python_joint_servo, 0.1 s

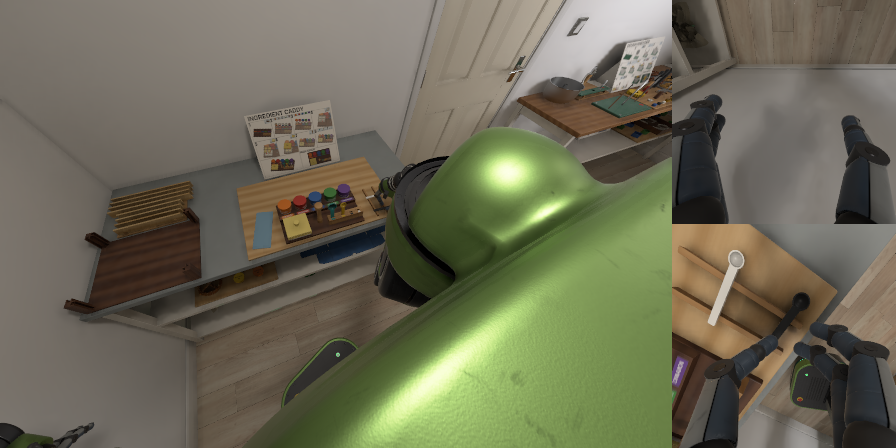R joints 63 16 90 39 -88 106, 382 -653 65, 6 -11 -99, -97 -24 -3, 25, tips 0 -15 146, 12 36 147, -12 18 147. L joints 35 10 95 -39 -111 -75, 407 529 43, 11 8 -99, -86 50 -6, 126, tips 0 75 145, 12 -74 147, -12 -74 147. Torso joints 635. Base. Head -45 55. Camera 84 -51 830, 40 -40 -82, -70 -71 0
right.servo_j([1.095, 0.276, 1.577, 0.679, -1.543, 1.857])
right.gripper.move(0.025)
right.move_thumb(0.000, -0.015, 0.146)
right.move_index(0.012, 0.036, 0.147)
right.move_middle(-0.012, 0.018, 0.147)
left.servo_j([0.616, 0.175, 1.665, -0.677, -1.945, -1.314])
left.gripper.move(0.126)
left.move_thumb(0.000, 0.075, 0.145)
left.move_index(0.012, -0.074, 0.147)
left.move_middle(-0.012, -0.074, 0.147)
torso.move(0.635)
base.move(0.000, 0.000, 0.000)
head.move(-0.780, 0.964)

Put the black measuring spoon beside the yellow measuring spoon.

right.servo_j([1.113, 0.415, 1.362, 0.692, -1.565, 2.023])
right.move_thumb(0.000, -0.015, 0.145)
right.move_middle(-0.012, 0.017, 0.147)
